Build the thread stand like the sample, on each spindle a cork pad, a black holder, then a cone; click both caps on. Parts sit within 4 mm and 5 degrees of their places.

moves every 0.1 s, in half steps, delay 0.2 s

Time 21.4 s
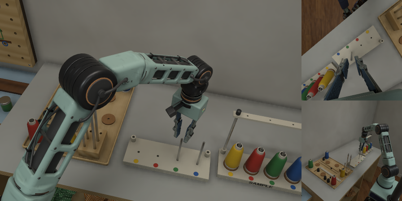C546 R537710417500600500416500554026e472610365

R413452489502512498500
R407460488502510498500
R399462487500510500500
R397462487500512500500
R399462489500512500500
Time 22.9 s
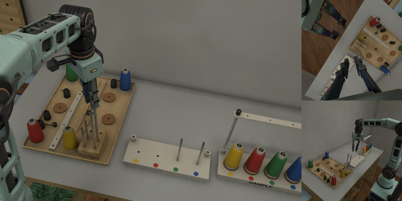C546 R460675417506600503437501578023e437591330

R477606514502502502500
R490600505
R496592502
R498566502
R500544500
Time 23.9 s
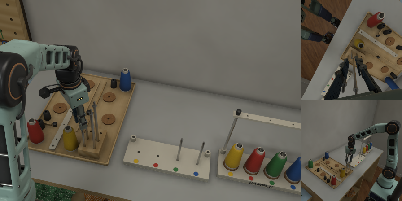C546 R450710423505600504440500580026e438593346

R500532502
R498532502
R498530500
R500522500
R502512500
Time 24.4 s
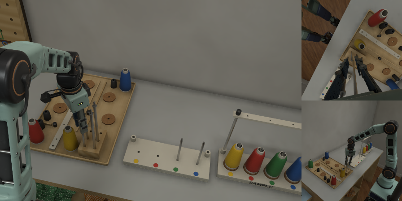C546 R450716424505600504440500580026e439595350

hold
R500500500
R500500500500502500474
hold
hold
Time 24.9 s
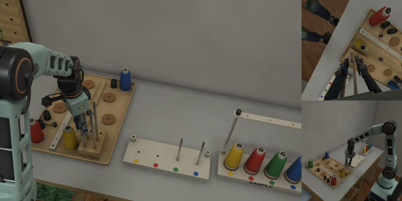C546 R450719423505600504440500580026e439595352

hold
hold
hold
hold
hold
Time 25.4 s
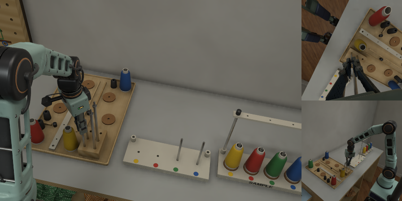C546 R450719423505600504441500581007e439595352

R500480500
R500458500
R500444500
R500440498
R505446484
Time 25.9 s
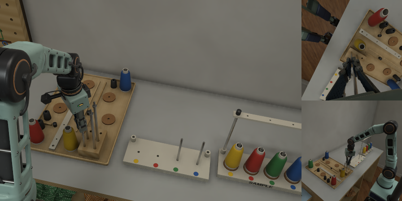C546 R450715424505600504441500581007e439594349

R513454469
R520470452500498500500
R525488440
R534498427
R541502417
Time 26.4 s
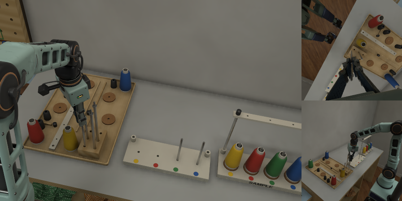C546 R452702417505600504440500580007e438591337

R551504414498498500500
R565506419
R583506443498498500500
R595506472
R602508505498498498500
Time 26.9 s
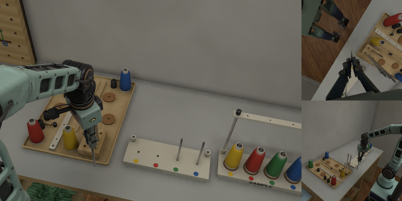C546 R466702396505600505439499579007e436590320

R602508533498498498500
R596506554
R591506566500498498500
R587506568
R583506565
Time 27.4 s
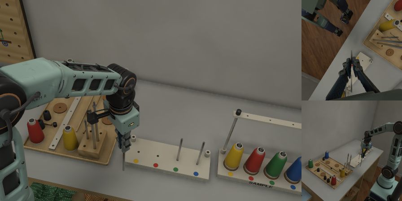C546 R492704398505600503438500578007e443591334

R570504556
R558504549502498498500
R549508540
R545512538
R534518527
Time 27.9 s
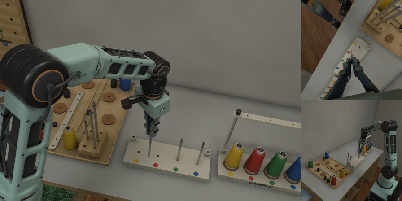C546 R512706414505600503437501577007e454598354

R521520518
R507514509
R502504502
hold
hold
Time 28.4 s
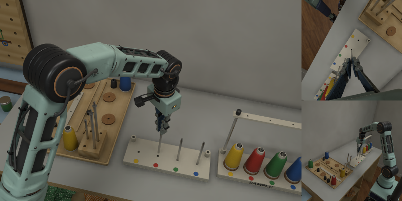C546 R520710421505600504436500577007e459603362

R496508498
R494516497
R496518498
R500516500
R502514502
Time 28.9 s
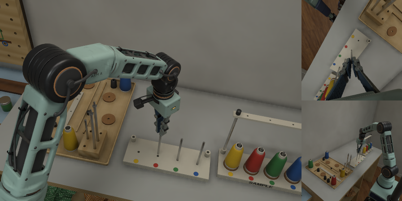C546 R519712420506600504437500577007e459603362

R504514502
R502512500
R502508500
R500504500
hold
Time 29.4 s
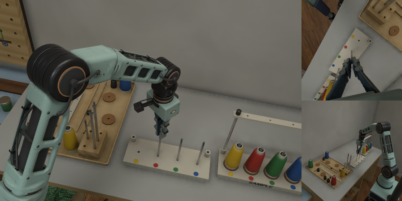C546 R520716421505600504437500577007e460604364

hold
hold
R500510500
R498522502500500500510
R498518500498500500507
hold
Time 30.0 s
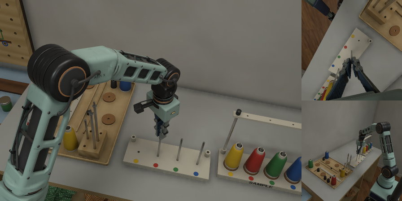C546 R520717421506600504437500577007e461604364

hold
hold
hold
R500480502500500500510
R498456502500500500512
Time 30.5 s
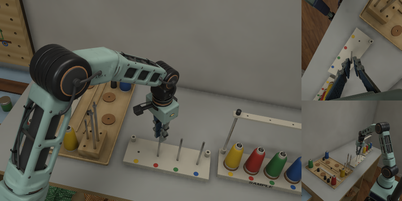C546 R519719421506600503436501577014e461605365

R488432499
R476418498
R458420496
R442430495500502500500
R430438494
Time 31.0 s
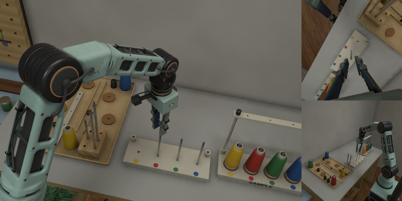C546 R517706421506600504436501577026e457601360

R424444494
R418446495500502502500
R412446495
R408448496500502500500
R408450500498502500500
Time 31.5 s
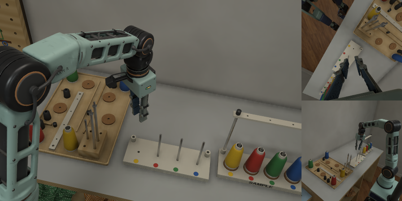C546 R497688419506600504438500578026e446594346

R405458506498502502500
R406468514500502502500
R405488528500502502500
R412512543
R426546550500502502500
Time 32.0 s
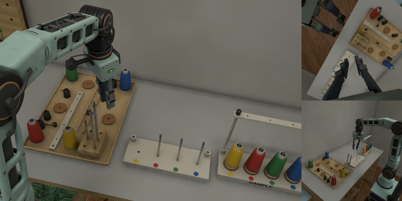C546 R472676420506600504439500579026e439591335

R444570545
R463588533500502500500
R476598522
R485598513
R494586505
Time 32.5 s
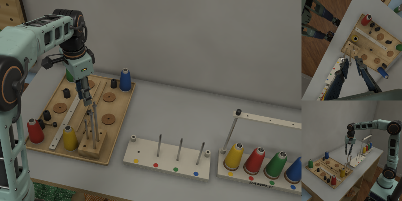C546 R454689430506600503441501580026e437593345

R498562502
R500540500
R500518500
hold
hold
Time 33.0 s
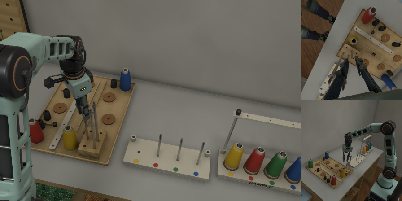C546 R451709432506600503441501581026e438596354

R500512500
R500524500
R500532500
R500532502
R500530500
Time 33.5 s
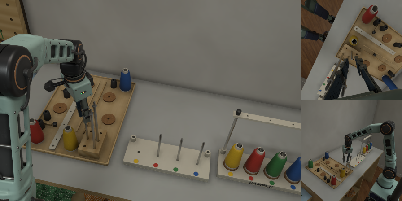C546 R451712432506600504441501581026e438596355

R500524500
R500512500
hold
hold
R500500500500500500474
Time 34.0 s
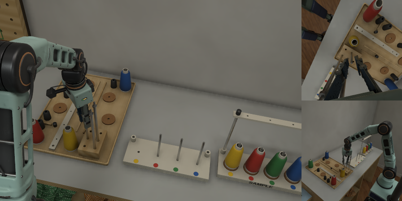C546 R451719432506600504441501581026e438598359

hold
hold
hold
hold
hold
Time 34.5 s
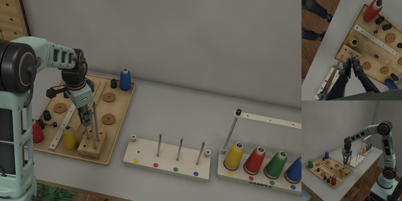C546 R451719432506600504441501581007e438598359

hold
hold
R500480500
R500460500
R500444500
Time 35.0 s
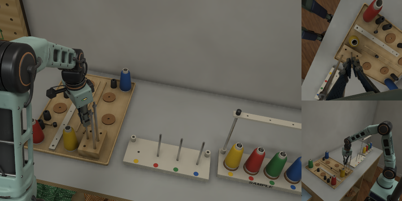C546 R451719432506600504441501581007e438598359

R500438500
R502428500
R504418502
R508408505
R511402507
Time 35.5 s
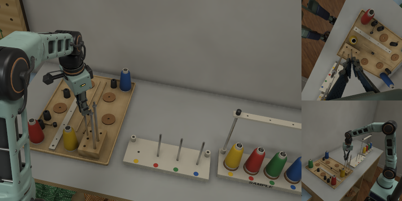C546 R451702432506600504441500580007e437595351

R523400514
R535408519
R556430527
R574458526
R585498511
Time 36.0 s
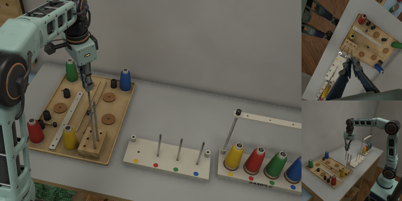C546 R458676436506600504441500580007e438594347

R587530491502498500500
R584550475
R577556470
R571560466
R567564466
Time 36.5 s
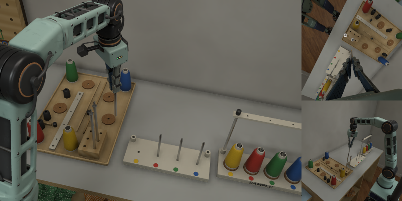C546 R480680435505600504440500580007e443596352

R561568465
R555572469
R546572474
R534568481
R519554490
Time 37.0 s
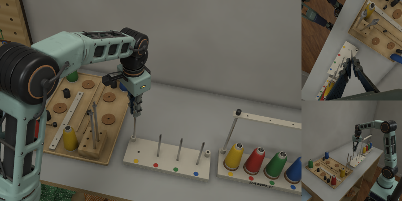C546 R497699426506600504440500580007e449597354

R508538495
R502518498500498500500
hold
hold
hold
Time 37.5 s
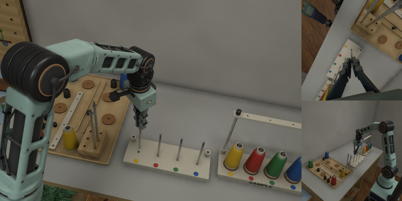C546 R501710424506600504439500579007e452599358

R494510497
R492518495
R494520497
R500516500
R502514502
R504512502
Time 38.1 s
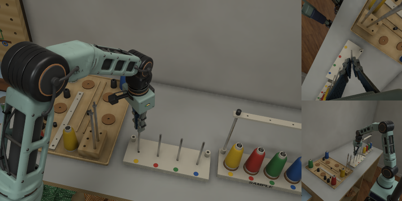C546 R500713424506600504439500579007e452599358

R502512502
R502510500
hold
hold
hold
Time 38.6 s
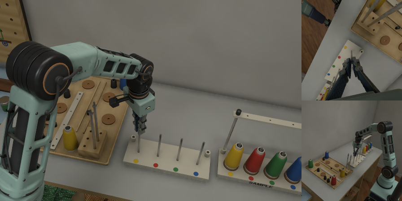C546 R501716424506600504439500579007e453601360

R498512502498500500500
R496522502498500500510
R498516502498500498507
hold
hold
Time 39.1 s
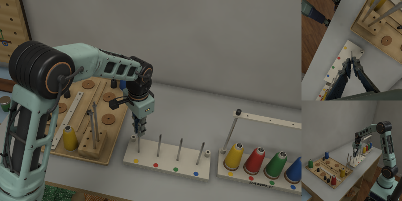C546 R501719424506600503439501579013e454601362

hold
hold
R500482500500500502509
R498462502500500502516
R489446515500502500500
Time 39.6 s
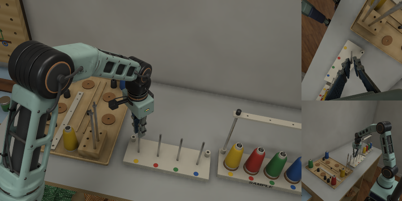C546 R501718424506600503439501579016e453601362

R476448528500504500512
R464478547500506502500
R455514560498508504510
R448538568498508504500
R446546568498508502509
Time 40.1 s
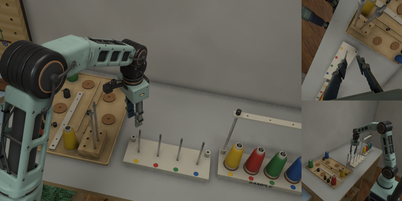C546 R494709432505600503442501582040e451600361

R448546564500508502500
R448550566500508502509
R448550566500506502500
R450550564500506504508
R455552560502508504500
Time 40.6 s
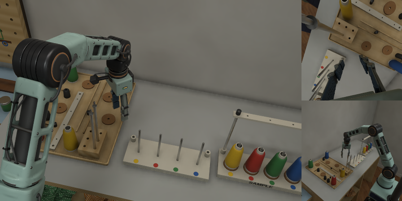C546 R480722450503600500449501586060e449609376

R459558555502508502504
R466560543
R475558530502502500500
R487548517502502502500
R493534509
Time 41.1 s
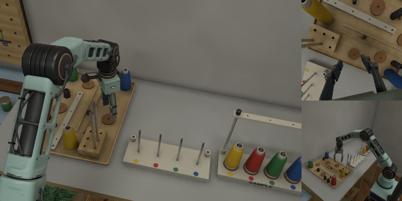C546 R468737464501600499453501588070e446622391

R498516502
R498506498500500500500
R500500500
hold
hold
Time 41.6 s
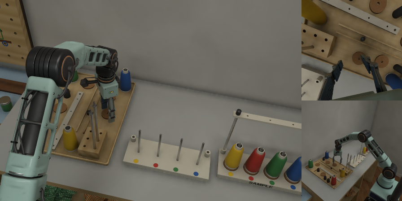C546 R467743466500600500454500589070e446627394

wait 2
R499484506500496500500
R497472516500492500500
R496476526500486500500
R493492536500482500500
R493504540500482500500
